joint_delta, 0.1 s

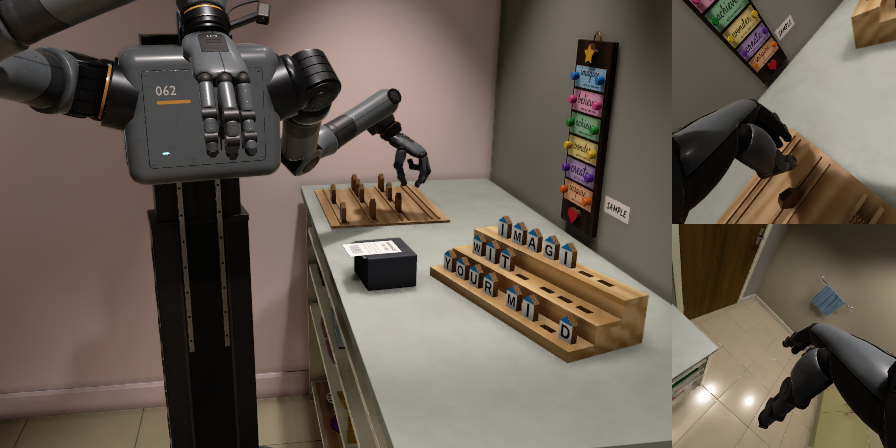R joints 91 55 -52 105 -108 97 -114, 505 -21 1239, 0 0 -100, 100 0 0, 96, tips 17 -13 122, 29 106 123, 6 107 125, -18 107 121. L joints -47 7 108 85 71 -86 -51, -300 612 936, 1 0 -100, -51 -86 0, 21, tips 16 -28 124, 25 -66 125, 6 -65 125, -13 -41 67. Torso joints 712. Base. Camera 1373 -171 1400, -90 30 -30, 32 95 -1

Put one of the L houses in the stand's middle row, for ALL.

R499500499501499500500500t500500500 L497513524434449559544499t500499500i500500500m500501500r500500499 T501
